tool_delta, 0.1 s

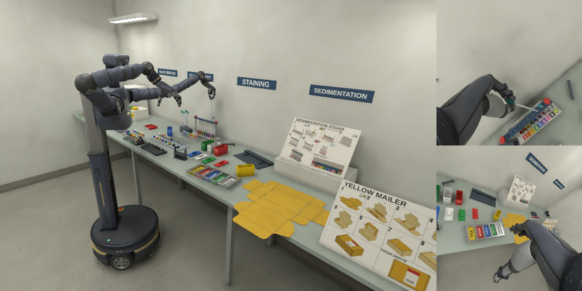R -276 281 1375, 0 100 0, 99 0 14, 96, tips 15 -12 123, 21 106 124, 4 106 125, -13 107 122, -28 104 102. L -53 376 2160, -2 100 0, -80 -2 -60, 4, tips 13 -38 125, 23 -55 126, 6 -59 126, -10 -41 61, -21 -40 55. Base. Camera 777, 1 36 93, 100 -2 0

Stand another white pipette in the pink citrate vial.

R499500500t500500500 L501500504500500500496t500496498i500502499m500502500r500500501l501500500 B500500500
